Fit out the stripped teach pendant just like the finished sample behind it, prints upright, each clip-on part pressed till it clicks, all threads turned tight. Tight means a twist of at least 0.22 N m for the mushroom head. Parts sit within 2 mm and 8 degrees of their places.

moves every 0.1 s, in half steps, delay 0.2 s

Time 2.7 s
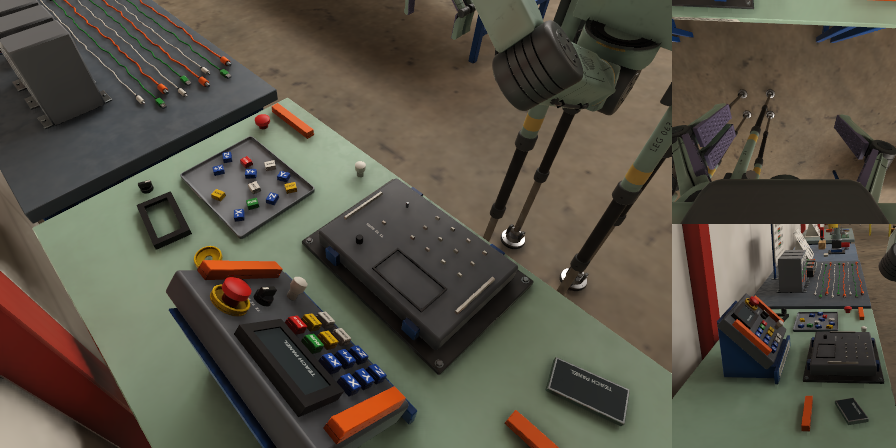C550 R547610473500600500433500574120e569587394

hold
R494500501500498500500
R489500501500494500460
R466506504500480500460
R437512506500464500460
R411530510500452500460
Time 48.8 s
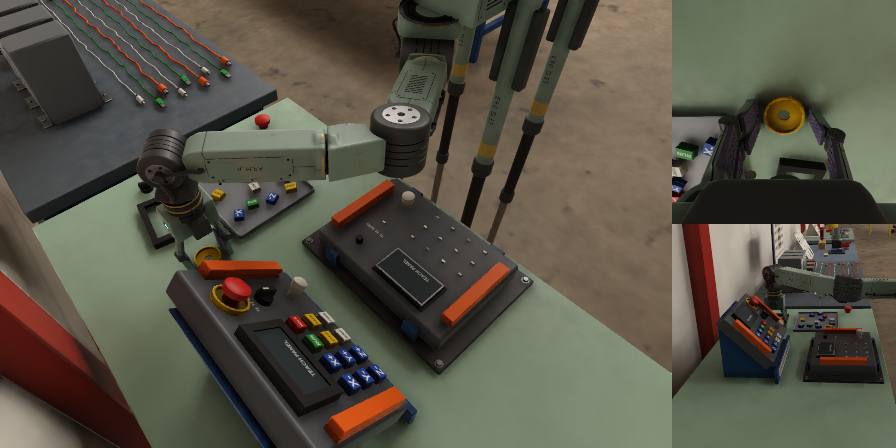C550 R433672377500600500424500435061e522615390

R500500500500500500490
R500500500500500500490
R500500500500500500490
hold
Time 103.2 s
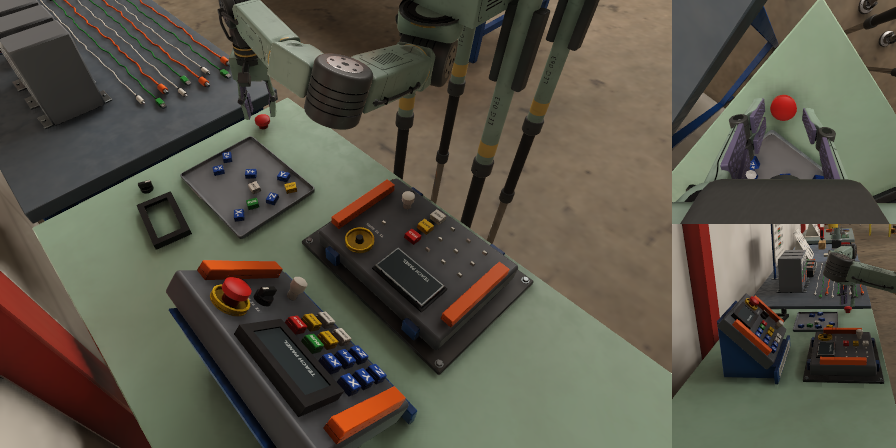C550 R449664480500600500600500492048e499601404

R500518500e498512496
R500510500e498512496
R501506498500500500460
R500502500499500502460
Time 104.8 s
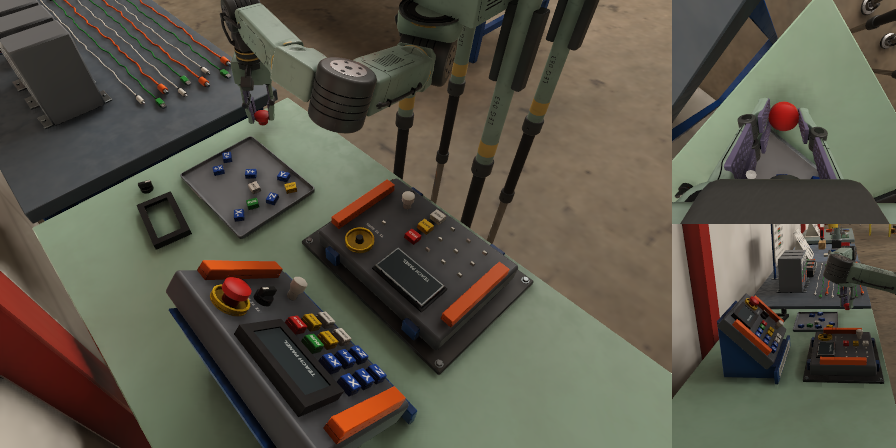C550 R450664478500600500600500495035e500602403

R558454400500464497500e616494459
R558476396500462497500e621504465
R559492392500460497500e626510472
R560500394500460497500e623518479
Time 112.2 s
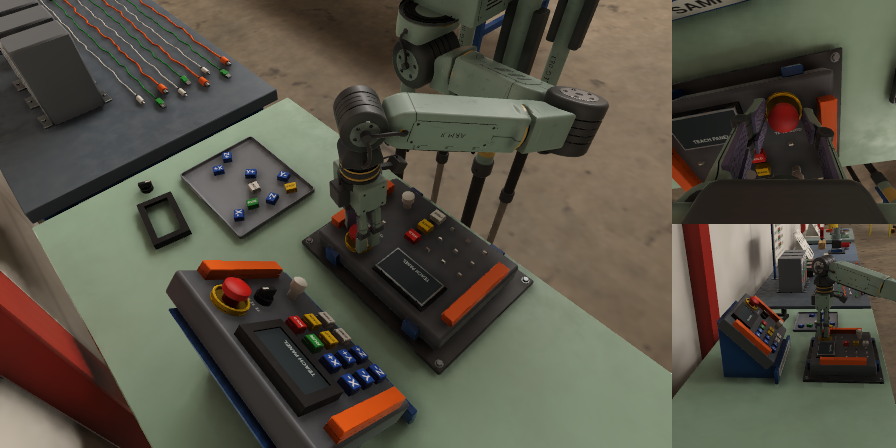C550 R506656377500600500447500585046e592615399

R501500498500394500500
R501500498500390500500
R500500500499390502500
R500500500500390503500
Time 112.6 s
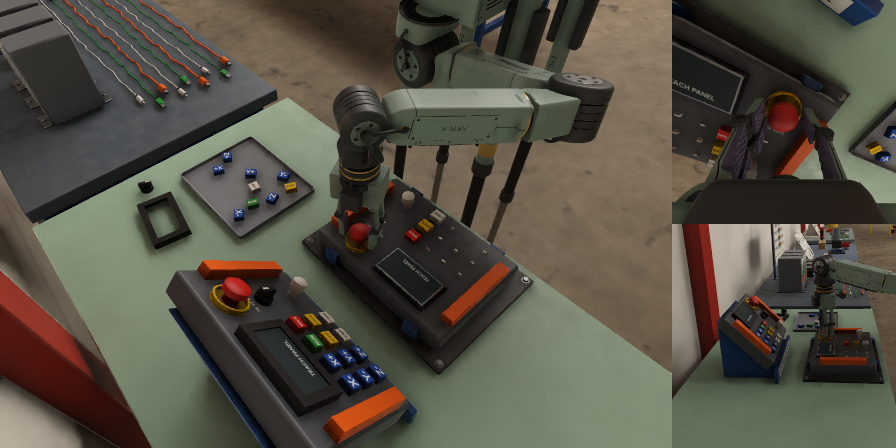C550 R506656377500600500404500528046e592610400

R500500500502390501500
R501500498500392500500e501458516
R502500501500392500500
R502498501500390500500e502492504
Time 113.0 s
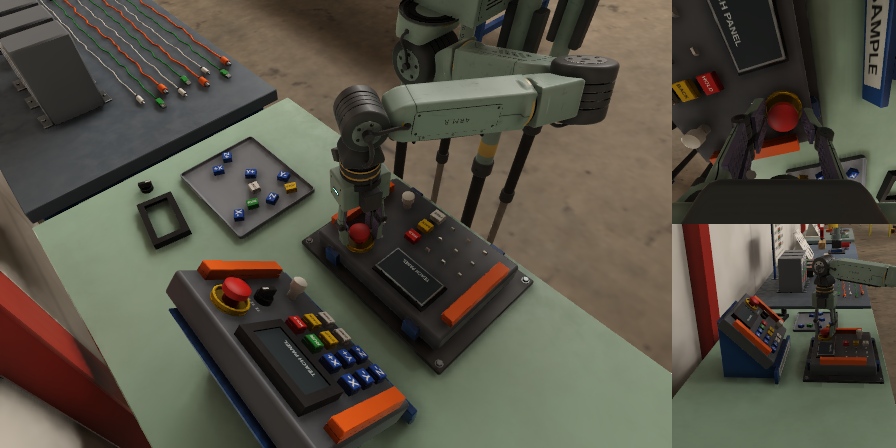C550 R506656377499600500414499449046e593603403

R500500500500392500500
R500502500499394502500e501506498
R502500501499390502500
R500500500502390501500e501506498
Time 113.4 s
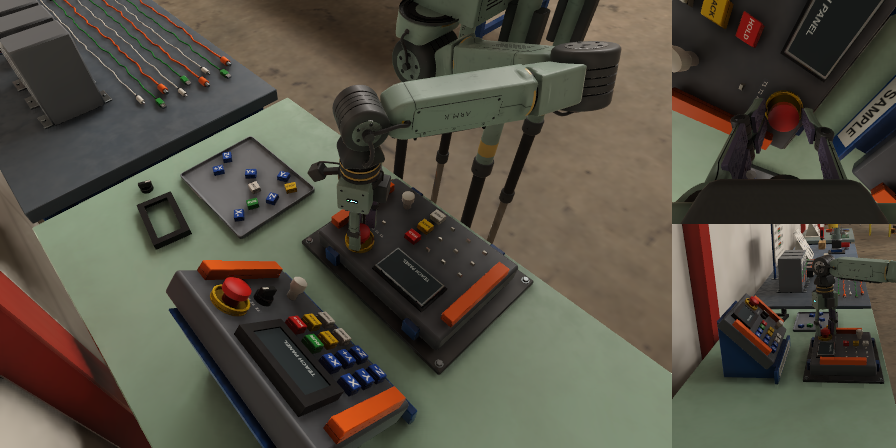C550 R507656377500600500468500405046e593598404

R500500500500390500500e500506497
R499500502500390500500e499496502
R499500502500390500500e500498500
R500500500500392500500
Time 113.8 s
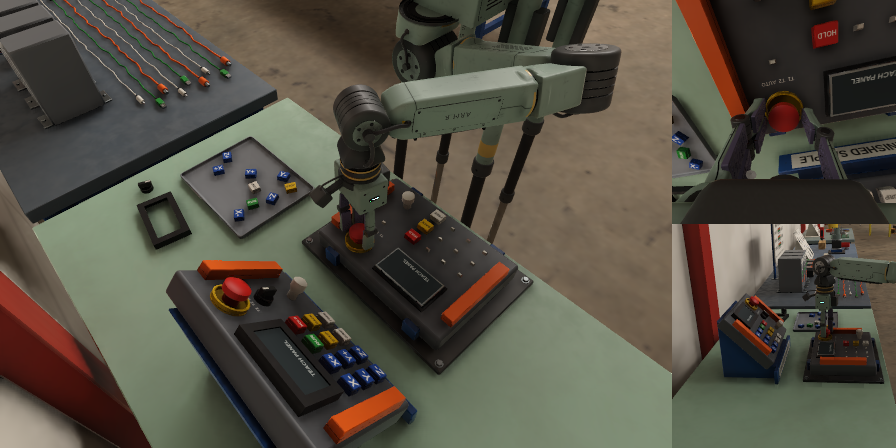C550 R507656377500600499548500412046e593599404

R500500500500390500500e501504498
R500498500500392500500e501504498
R499500502500392500500e501512496
R500500500500392500500e500502500
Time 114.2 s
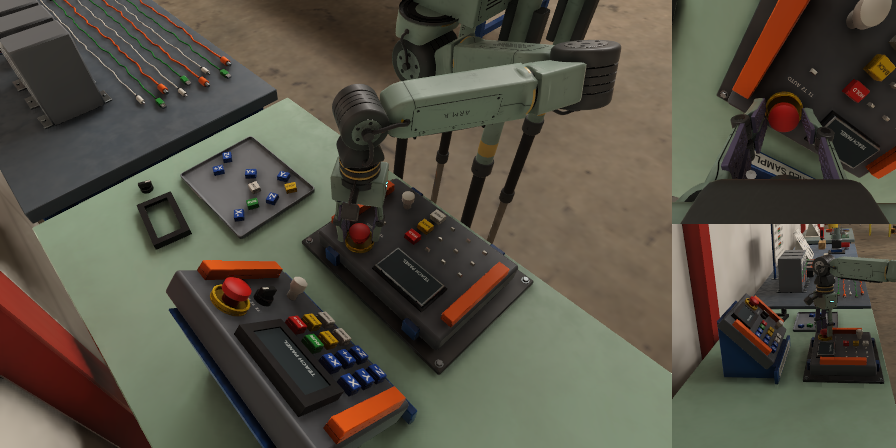C550 R507655377500600500599500486046e593598405

R500502500500390500500e500500500
R500500500500392500500e500498500
R497500500500394500500
R498500499500394500500e498476509
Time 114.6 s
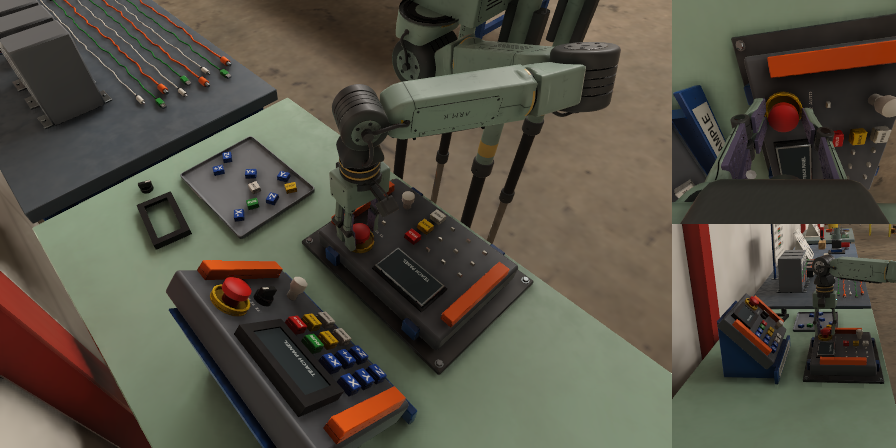C550 R507656377500600500578500563046e592598404

R500500500499414502500e502502501
R500500500499440502460e504516495
R500500500502468501460
R500500500500490500460
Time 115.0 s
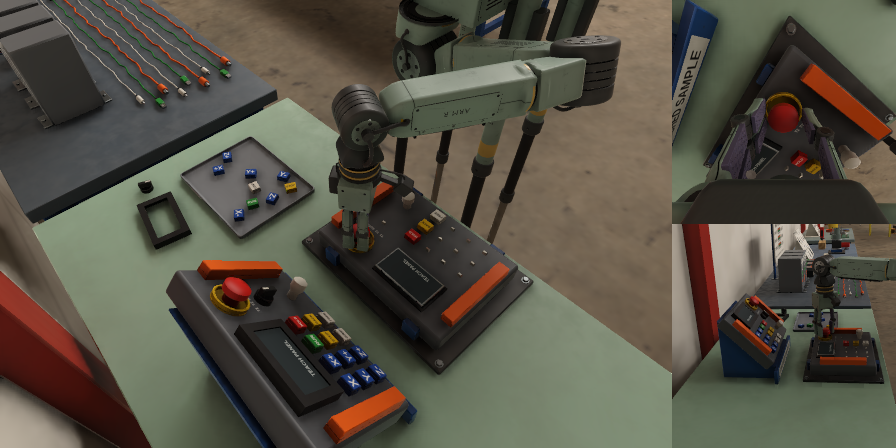C550 R506656377500600500519500598046e592596405

R500500500500500500460
R499500502500500500463
R500500503500500500500
hold
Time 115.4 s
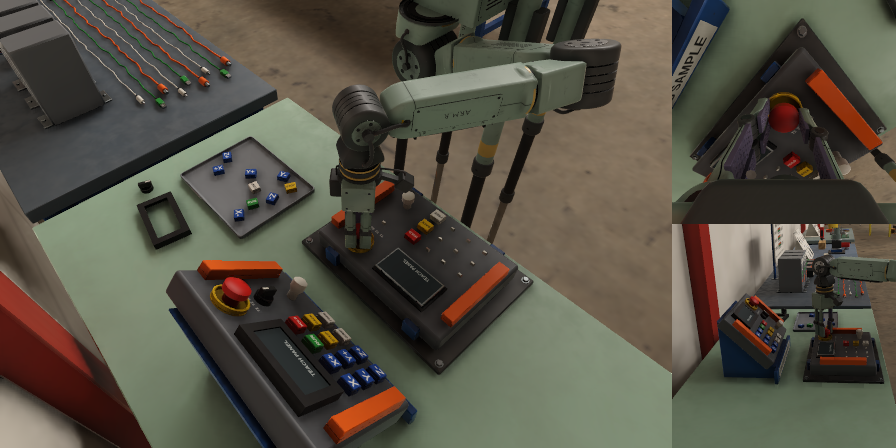C550 R506656377500600500510500600035e592597405

hold
R502500501501504498500
R502500501501524498500
R500500503500548500500
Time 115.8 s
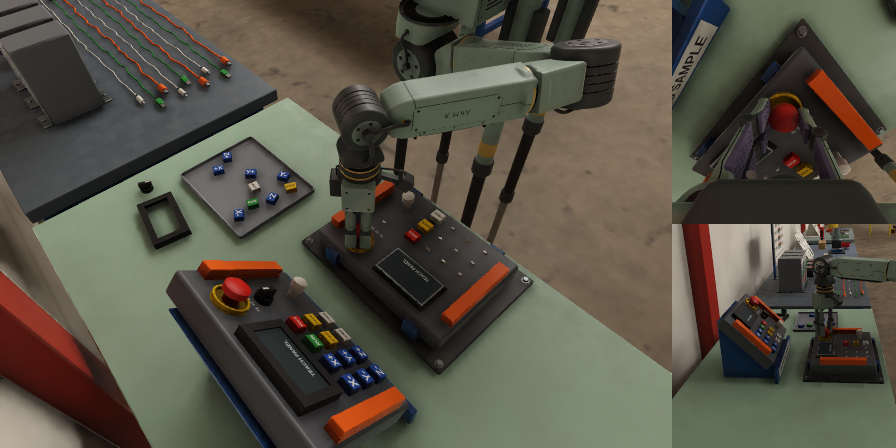C550 R506656377500600500510501600035e593597405

R500500503500578500500
R502500501501600498500
R502500501500610500500
R502500501500612500500
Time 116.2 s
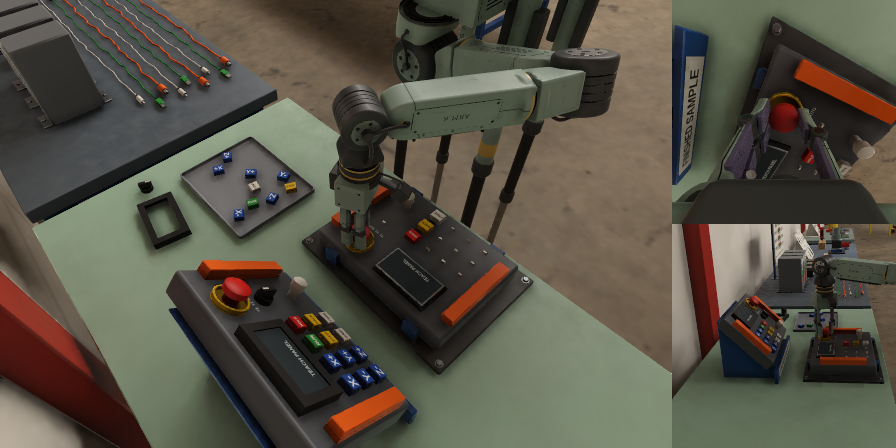C550 R506656377500600500551500586035e593600404

R500500500501608498500e498540486
R500500500500608500500e497530490
R500500500500610500500e500500500
R500500500498610499500
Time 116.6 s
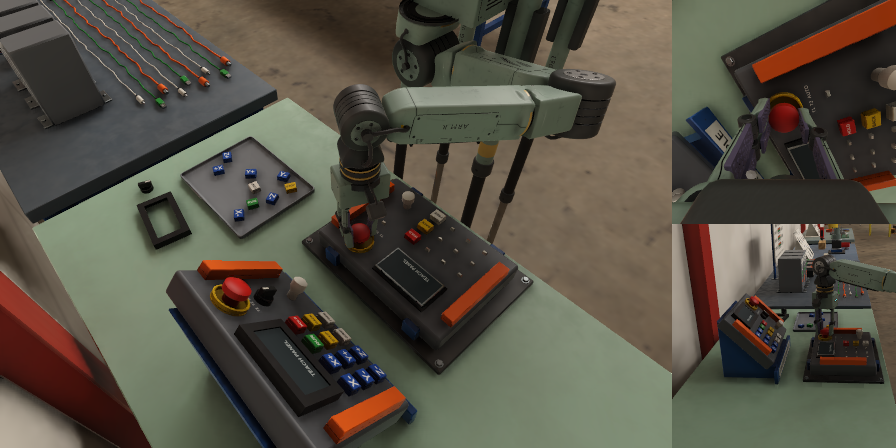C550 R507656377500600500598500521035e593608401

R500500500498608499500e500498500
R498500499500612500500e499494502
R498500499498612499500
R498500499498610499500e498502499
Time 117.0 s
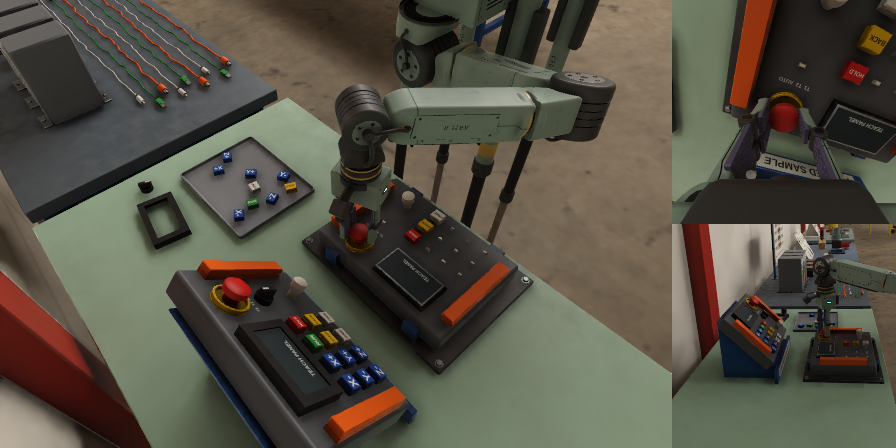C550 R507656377499600500581500442035e593609401

R498500499498610499500e497492500
R498500499498610499500
R498500499498612499500e497494500
R497500500498608499500e499492502
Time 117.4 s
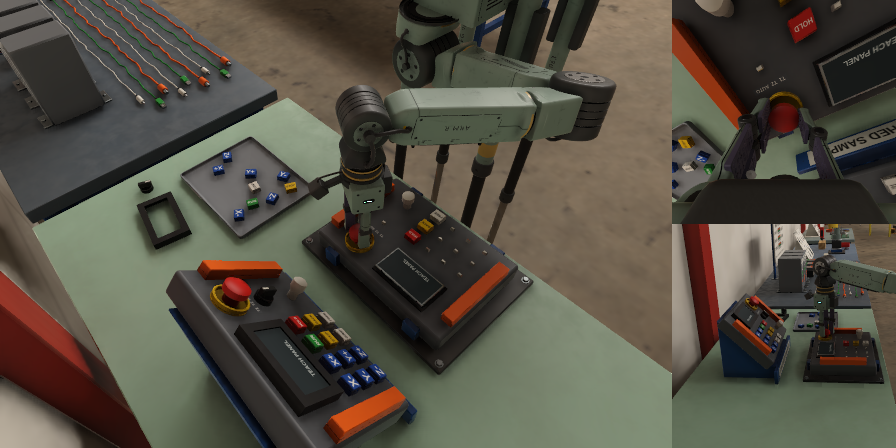C550 R507656377499600500512500401035e593609401

R497500500497610500500
R497500500497608500500e500498500
R497500500499612502500e499492502
R496500502499612502500e500502500
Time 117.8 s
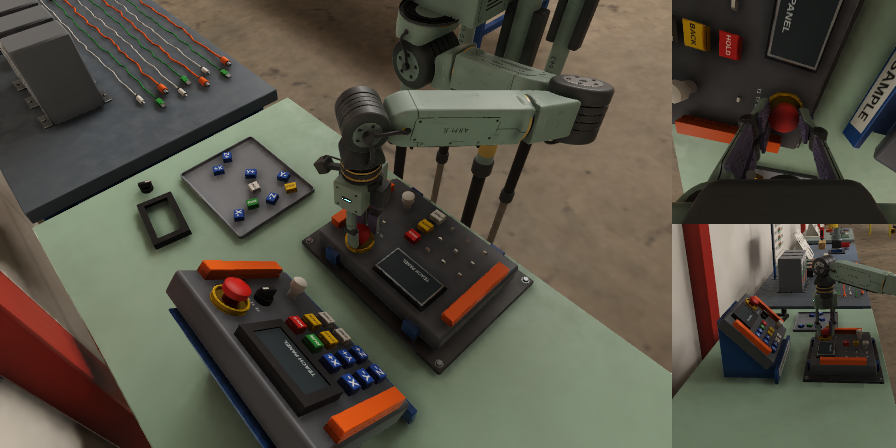C550 R507656377500600500436500423035e593610400

R496500502499610502500e503498502
R498500503499612502500
R498500503499608502500e500510497
R498500503500610500500e503494502
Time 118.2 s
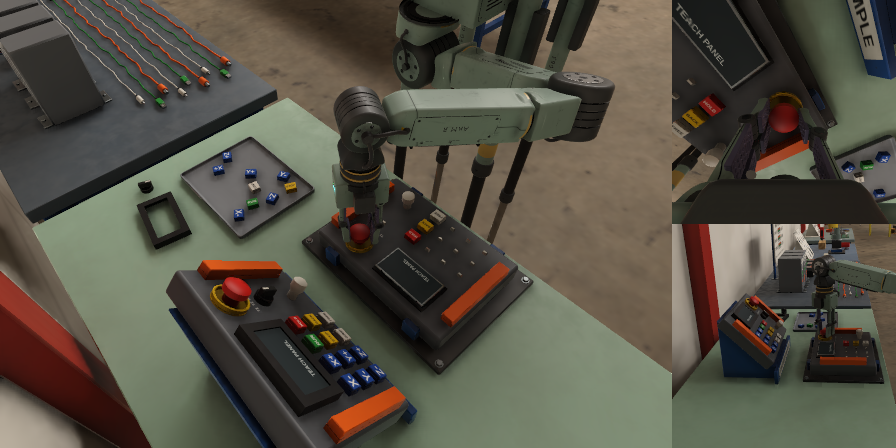C550 R507656377500600500400500496035e592609401

R498500503500612500500
R498500503500606500500
R500500503500586500500
R500500503500564500500
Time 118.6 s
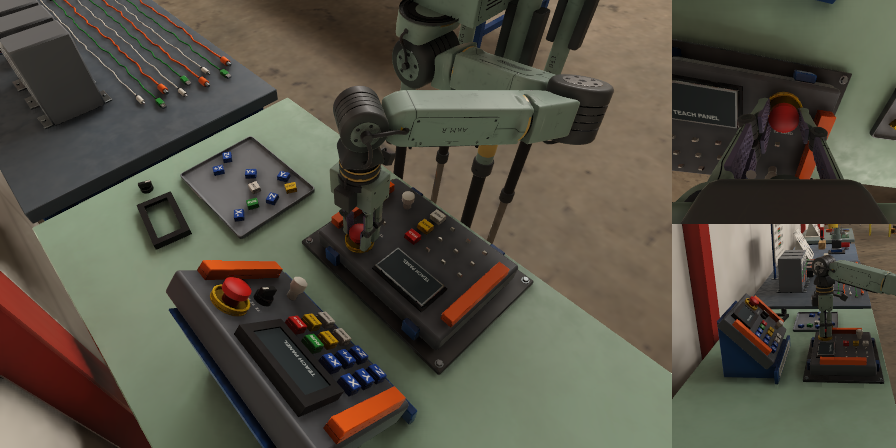C550 R506656377500600500423500564035e592610400

R500500503500534500500
hold
hold
R500500503500500500511
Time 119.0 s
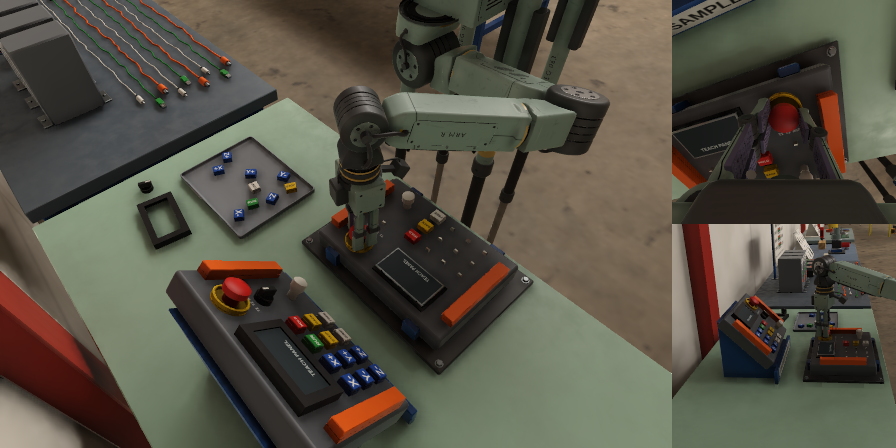C550 R506656377500600500462500593035e592614399

hold
hold
hold
R501500498500494500500
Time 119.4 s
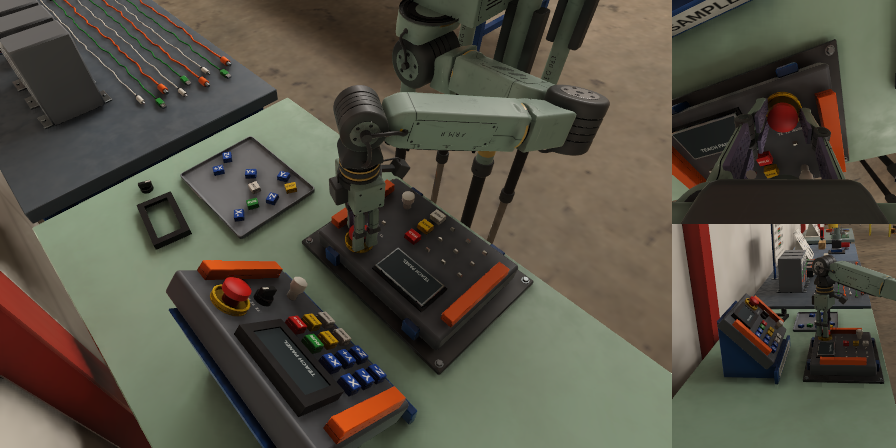C550 R506656377500600500463500593044e592614399

R500500500500476500500e502486504
R498500499500452500500
R500500500500424500500
R500500500502402501500
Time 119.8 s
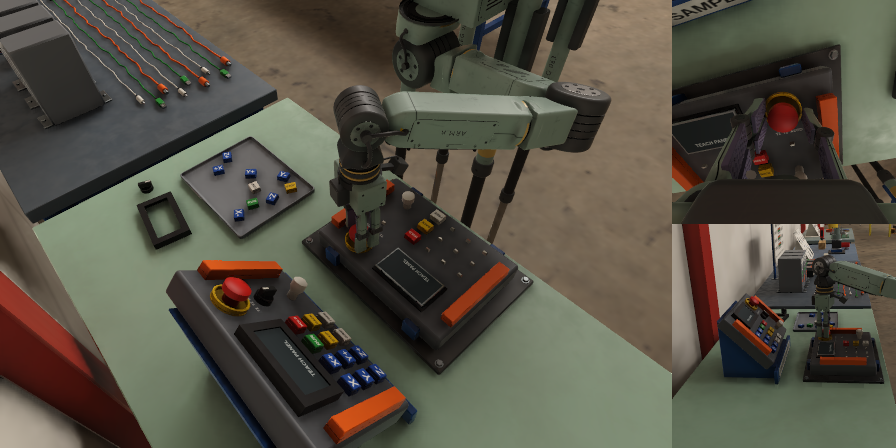C550 R506656377500600500451500587046e592613399

R501500498502392501500
R501500498500392500500
R500500500500392500500
R500498500499392502500
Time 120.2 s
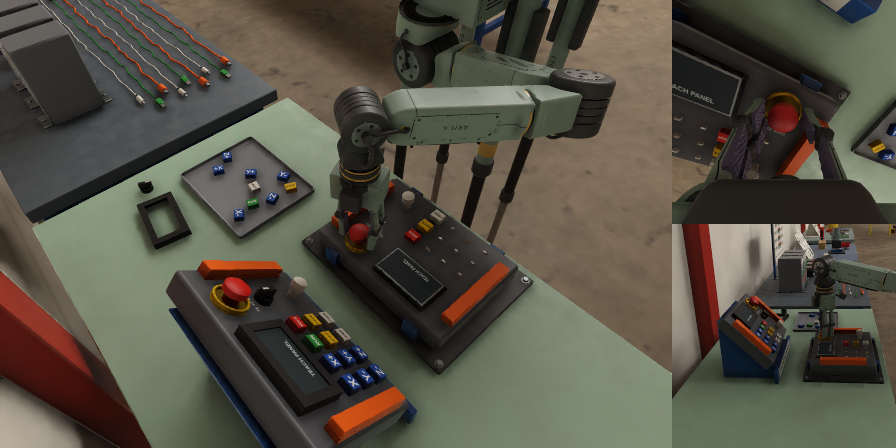C550 R506656377500600500405500531046e593608401

R500500500500388500500e502458517
R502500501502390501500e499464514
R501500498500390500500e502492504
R501500498500392500500
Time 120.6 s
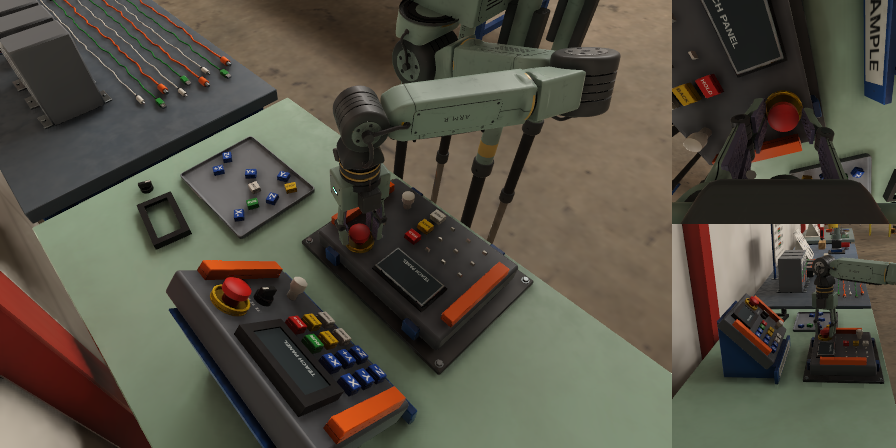C550 R506656377500600500413500451046e593600404

R500500500499390502500e501506498
R502498501499388502500
R500500500502390501500e501510496
R500500500500392500500e500504497
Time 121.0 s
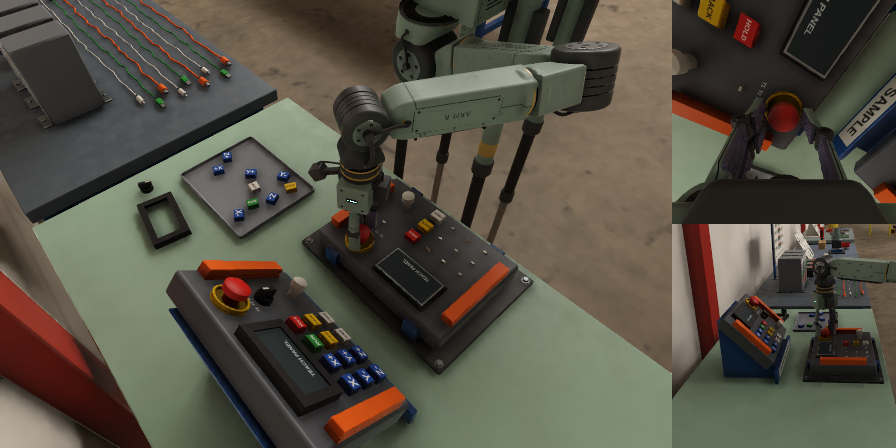C550 R507656377499600499477499403046e593598404

R499502502500390500500e498502499
R500500503500390500500e500500500
R499500502500390500500e499494502
R500500500500390500500e501504498
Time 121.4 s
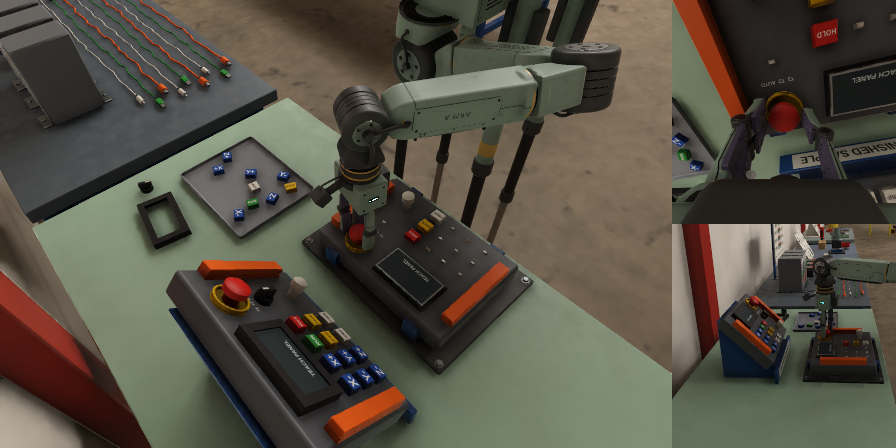C550 R507656377500600499556499417046e593599404

R500500500500390500500
R500500500502392501500e500500500
R500498500500390500500e500500500
R499500502500392500500e500500500
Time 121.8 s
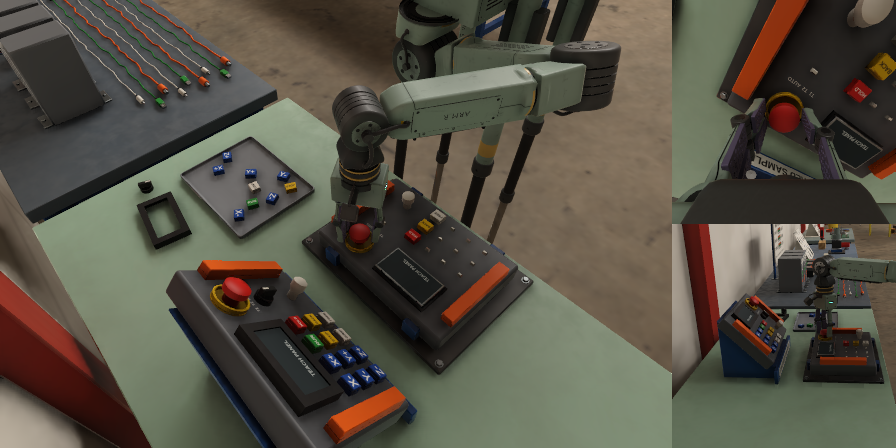C550 R507656377500600499599500485046e592598404

R499500502500390500500e500500500
R500500500500390500500e500506497
R498500499500388500500e500504497
R498500499500396500500
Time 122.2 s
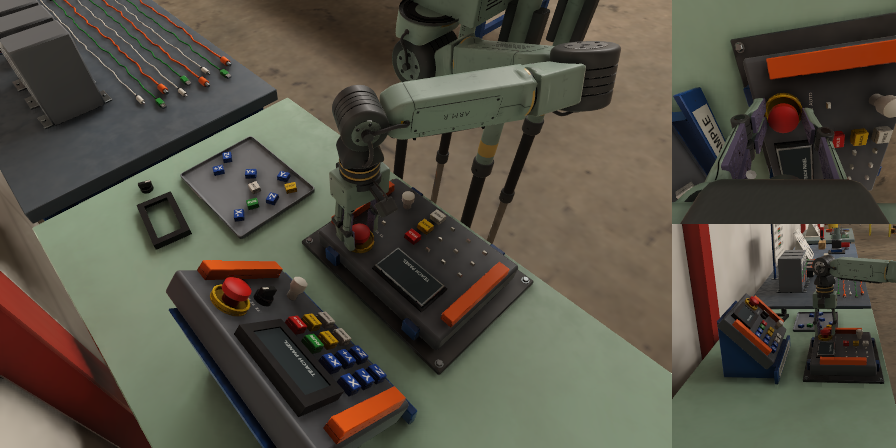C550 R506656377500600500577500563046e592598404

R500500500500414500500
R500500500500438500460
R500500500500468500460
R500500500500490500460
